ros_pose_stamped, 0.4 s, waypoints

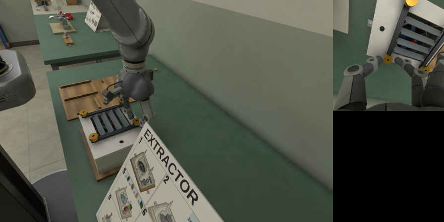R 398 -279 118, -1 4 -100, -20 98 4, 32, tips 0 -29 176, 30 124 157, 0 27 178, -30 124 157. Base. Camera 195 -686 511, 49 61 -63, 80 -59 5
pose: {position: {x: 0.3977, y: -0.2788, z: 0.1179}, orientation: {x: 0.098, y: -0.995, z: -0.019, w: 0.002}}
gripper: {position: 0.0322}
thumb: {thumb_x: 0.0000, thumb_y: -0.0288, thumb_z: 0.1760}
index: {index_x: 0.0303, index_y: 0.1241, index_z: 0.1573}
middle: {middle_x: 0.0000, middle_y: 0.0267, middle_z: 0.1784}
ring: {ring_x: -0.0303, ring_y: 0.1243, ring_z: 0.1571}
base: {forward: 0.0000, left: 0.0000, turn_left: 0.000}

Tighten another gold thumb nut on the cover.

pose: {position: {x: 0.3980, y: -0.2797, z: 0.1167}, orientation: {x: 0.232, y: -0.972, z: -0.020, w: 0.007}}
gripper: {position: 0.0317}
thumb: {thumb_x: 0.0000, thumb_y: -0.0286, thumb_z: 0.1759}
index: {index_x: 0.0303, index_y: 0.1234, index_z: 0.1575}
middle: {middle_x: 0.0000, middle_y: 0.0266, middle_z: 0.1785}
ring: {ring_x: -0.0303, ring_y: 0.1246, ring_z: 0.1568}
